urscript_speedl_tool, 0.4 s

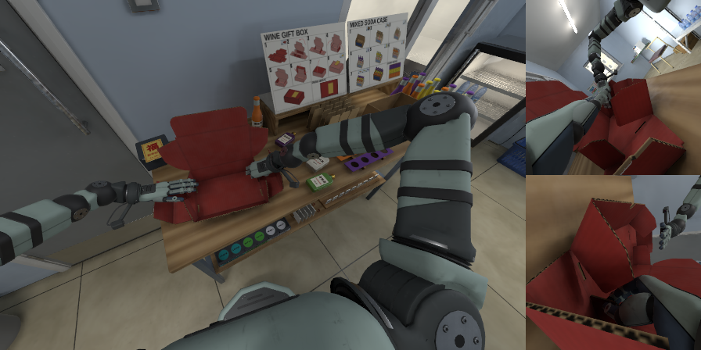R -11 524 418, -2 84 55, -97 11 -20, 3, tips 17 42 102, 17 51 104, 3 64 105, -10 64 103. L -278 518 295, 46 87 15, -84 48 -25, 25, tips 47 -87 63, 22 -121 81, 4 -129 86, -14 -121 82. Base. Camera 1368, 0 79 62, 100 0 0

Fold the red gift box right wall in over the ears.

speedl(in_tool([0.000, 0.000, 0.000, 0.00, 0.00, 0.00]), a=5) # right
rq_move(255) # right
set_thumb([0.000, 0.000, 0.000]) # right
set_index([0.000, 0.000, 0.000]) # right
set_middle([0.000, 0.000, 0.000]) # right
set_ring([0.000, 0.000, 0.000]) # right
speedl(in_tool([0.069, -0.031, 0.045, 0.00, 0.00, 0.00]), a=5) # left
rq_move(174) # left
set_thumb([0.000, 0.000, 0.000]) # left
set_index([0.000, 0.002, 0.004]) # left
set_middle([0.000, 0.000, 0.000]) # left
set_ring([0.000, 0.000, 0.000]) # left
set_base([0.000, 0.000, 0.000])
